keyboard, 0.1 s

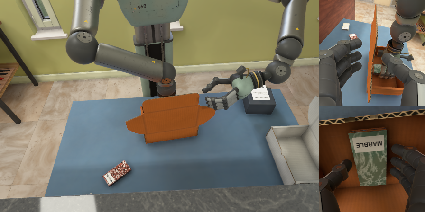R -3 825 594, 2 100 1, 99 -2 13, 67, tips 0 -44 145, 23 42 147, 0 41 147, -23 41 147. L 144 574 517, -94 31 -12, -15 -7 99, 34, tips 0 27 145, 23 -25 147, 0 -25 146, -23 -25 147. Base. Camera 858, -4 77 64, 100 6 0

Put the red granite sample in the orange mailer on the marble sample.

R> r12 middle 0 1 0 ring 0 1 0 L> x1
